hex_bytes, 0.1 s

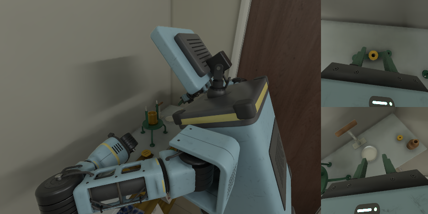R 156 464 1043, -40 75 54, 81 0 59, 44. L -257 570 601, -48 76 44, 68 1 73, 48. Base. Camera 636, -1 43 90, 100 3 0

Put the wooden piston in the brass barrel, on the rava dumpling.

82A9198907A181487C9A38008008008008008008FF800800800
